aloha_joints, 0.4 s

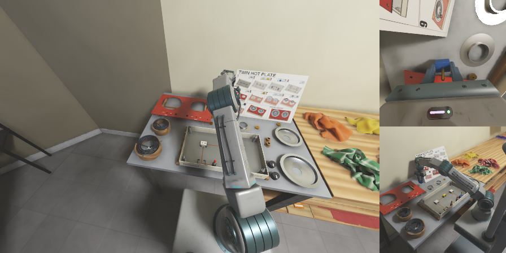R joints -23 57 -37 60 33 72 65, 718 72 59, 0 1 -100, -97 -25 0, 35. Torso joints 425. Base. Camera 1 163 634, 65 11 -75, 17 -99 0
[-0.404, 0.991, -0.648, 1.047, 0.570, 1.263, 1.142, 0.32, 0.425, 0.000, 0.000, 0.000]

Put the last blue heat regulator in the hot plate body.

[-0.564, 0.714, -0.629, 1.491, 0.452, 1.089, 0.861, 0.25, 0.424, 0.000, 0.000, 0.000]
